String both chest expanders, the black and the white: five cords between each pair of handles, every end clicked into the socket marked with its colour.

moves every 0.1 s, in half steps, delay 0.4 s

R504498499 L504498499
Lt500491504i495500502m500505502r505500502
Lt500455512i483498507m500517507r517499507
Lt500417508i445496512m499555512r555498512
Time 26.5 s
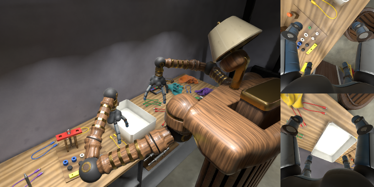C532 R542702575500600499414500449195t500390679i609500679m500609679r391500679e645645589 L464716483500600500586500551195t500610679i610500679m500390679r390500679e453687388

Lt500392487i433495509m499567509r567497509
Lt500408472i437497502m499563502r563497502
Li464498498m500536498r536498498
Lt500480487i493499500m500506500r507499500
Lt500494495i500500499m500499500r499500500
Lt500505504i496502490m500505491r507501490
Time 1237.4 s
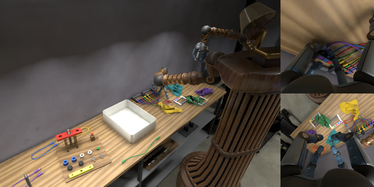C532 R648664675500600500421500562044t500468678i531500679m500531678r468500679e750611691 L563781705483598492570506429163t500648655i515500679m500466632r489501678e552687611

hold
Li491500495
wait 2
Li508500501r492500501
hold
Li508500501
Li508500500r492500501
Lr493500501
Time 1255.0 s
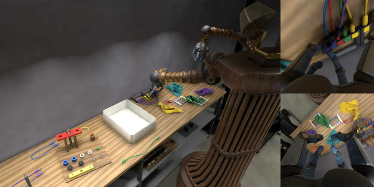C532 R648664675500600500421500562044t500468678i531500679m500531678r468500679e750611691 L557776708477596513450500414163t500648655i512500678m500466632r484500679e542677603

L502508498500500502500i494500497
Li496500498r510500495
hold
Li497500499
hold
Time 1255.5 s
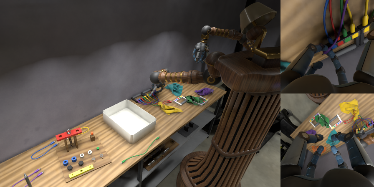C532 R648664675500600500421500562044t500468678i531500679m500531678r468500679e750611691 L557776708474595515450500414163t500648655i510500677m500466632r482500679e542677603

hold
L502500498
L502496498
L502492498
L504488497
Li494500497
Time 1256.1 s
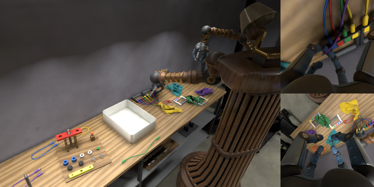C532 R648664675500600500421500562044t500468678i531500679m500531678r468500679e750611691 L557776708473595515450500414163t500648655i511500677m500466632r482499679e542677603

Lr508500496
Li493500496
hold
Lr507500496
hold
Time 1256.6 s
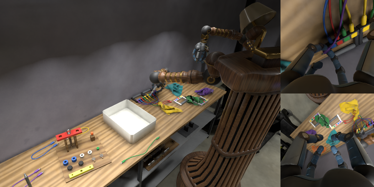C532 R648664675500600500421500562044t500468678i531500679m500531678r468500679e750611691 L557775708474595515450500414163t500648655i513500678m500466632r483499679e542677603

hold
L500498500497498494500
L500500500494498487500
L500502500494498489500
L502502500497498492500
L502502498500500498500
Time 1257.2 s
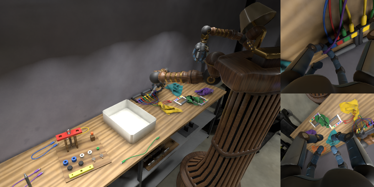C532 R648664675500600500421500562044t500468678i531500679m500531678r468500679e750611691 L557775708474596514450500414163t500648655i513500678m500466632r483499679e542677603

L502502498503500504500
L504504497503500506500
L504506497503500506500
L502508498503500504500
L502508498502500502500
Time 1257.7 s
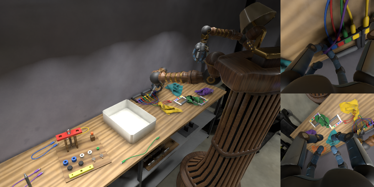C532 R648664675500600500421500562044t500468678i531500679m500531678r468500679e750611691 L557776708481597511451500413163t500648655i512500678m500466632r483499679e542678603

hold
Li495500498
hold
hold
L504500497
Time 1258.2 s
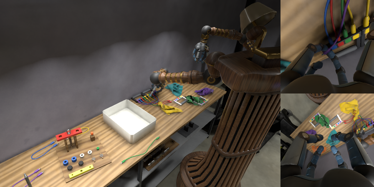C532 R648664675500600500421500562044t500468678i531500679m500531678r468500679e750611691 L557776708477596514451501413163t500648655i511500677m500466632r482499679e542678603

L504496497e503494510
L504490497
L504488499
L502490500
hold
hold
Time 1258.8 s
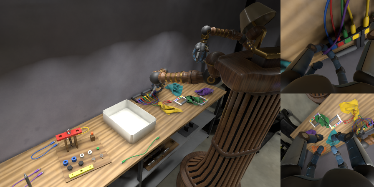C532 R648664675500600500421500562044t500468678i531500679m500531678r468500679e750611691 L557776708477596514451501413163t500648655i512500678m500466632r482499679e542678603

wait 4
Li484500490r516501490
hold
hold
Lr515500492
hold
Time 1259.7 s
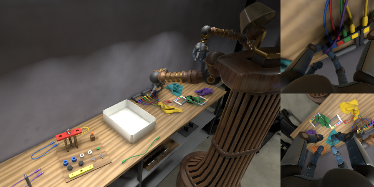C532 R648664675500600500421500562044t500468678i531500679m500531678r468500679e750611691 L557775708477596514451501413163t500648655i513500678m500466632r483499679e542677603

hold
hold
hold
hold
L505496495500490500500
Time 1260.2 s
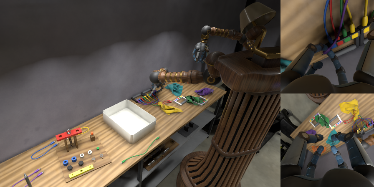C532 R648664675500600500421500562044t500468678i531500679m500531678r468500679e750611691 L557775708477596514451501413163t500648655i512500678m500466632r483500678e542677603

L507496495500480500500
L509496495500472498500
L511498492501466496500
L513498490502464498500
L513496490500464498500e515510518
L511496492499464496500e515508518
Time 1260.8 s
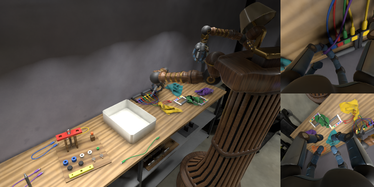C532 R648664675500600500421500562044t500468678i531500679m500531678r468500679e750611691 L558775707477597510463501407163t500648655i512500678m500466632r483499678e543678604

L511498492499462496500e515512516
L513498492499462496500e514512512
L513496492502464498500
L511496492500464498500
L511496492499464496500
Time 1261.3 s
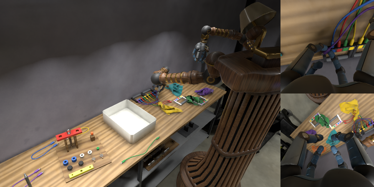C532 R648664675500600500421500562044t500468678i531500679m500531678r468500679e750611691 L560774705478597503495502400163t500648655i512500678m500466632r483499678e545681605

L511496490501464496500
L513498490502464498500
L511498492500464498500e511508508
L511496492499464496500e512508510
L513496492499464496500e511512506
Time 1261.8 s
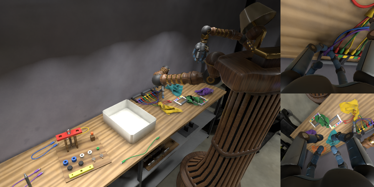C532 R648664675500600500421500562044t500468678i531500679m500531678r468500679e750611691 L563774703481598496530502405163t500648655i512500678m500466632r483499678e548685607

L513500490500466498500e511514504
L507510493500474498500e513516504
L505522495502482498500e515518504
L506526497e513514506
L502522498500498500500
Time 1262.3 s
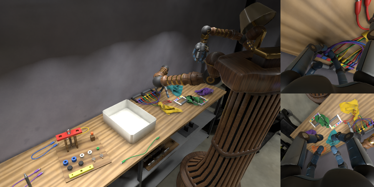C532 R648665675500600500421500562044t500468678i531500679m500531678r468500679e750611691 L566774700487599490564501423163t500648655i512500678m500466632r483499678e550689607

L502512498
hold
hold
hold
hold
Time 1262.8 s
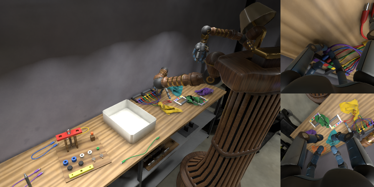C532 R648665675500600500421500562044t500468678i531500679m500531678r468500679e750611691 L567780700489599489571500429163t500648655i512500678m500466632r483499678e551692606

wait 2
L501498504500494502500
L497500508499488504500
L496502511497486505500
L494502511497488505500
L493500509499492504500
L495500507
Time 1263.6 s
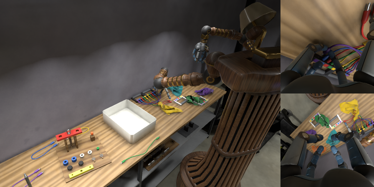C532 R648664675500600500421500562044t500468678i531500679m500531678r468500679e750611691 L567780700489599489572501430163t500648655i512500678m500466632r483499678e552692607

hold
hold
hold
hold
hold
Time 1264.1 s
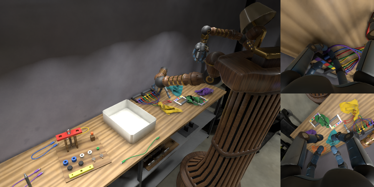C532 R648665675500600500421500562044t500468678i531500679m500531678r468500679e750611691 L564781703487598486578501437163t500648655i512500678m500466632r483499678e555692612

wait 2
L502496498500504500500
L502496500500508498500
hold
L504498499500502500500
hold
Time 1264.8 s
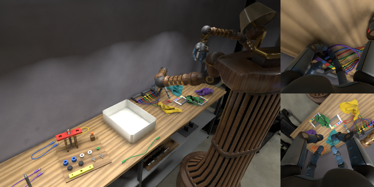C532 R648664675500600500421500562044t500468678i531500679m500531678r468500679e750611691 L564781703487598486577501437163t500648655i512500678m500466632r483499678e555692612

L502496498
hold
hold
hold
hold
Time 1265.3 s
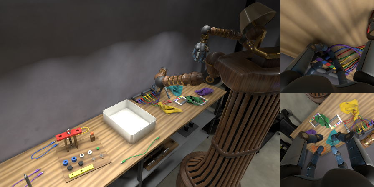C532 R648664675500600500421500562044t500468678i531500679m500531678r468500679e750611691 L564781703487598487575501434163t500648655i512500678m500466632r483499678e555692612

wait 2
L500498500
L498498502
hold
L500498500
L498498502
hold
L500496500
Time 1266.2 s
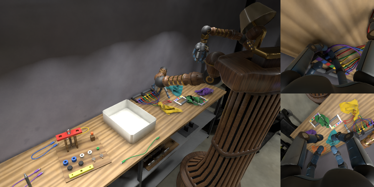C532 R648664675500600500421500562044t500468678i531500679m500531678r468500679e750611691 L564781704487598487575501434163t500648655i512500678m500466632r483499678e555691612

hold
hold
hold
hold
hold
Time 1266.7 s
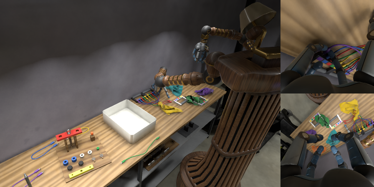C532 R648664675500600500421500562044t500468678i531500679m500531678r468500679e750611691 L563781704487598486575501434163t500648655i512500678m500466632r483499678e556691612

hold
hold
L500498502
L498498502
L498498502
L499496504
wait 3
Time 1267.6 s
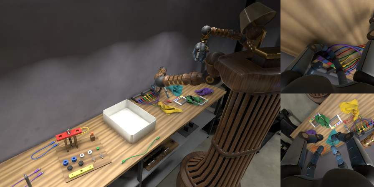C532 R648664675500600500421500562044t500468678i531500679m500531678r468500679e750611691 L563781705487598486575501434163t500648655i512501678m500466632r483500678e556691613

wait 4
L500498500
L498498502
L496498503500502500500
L497496505
hold
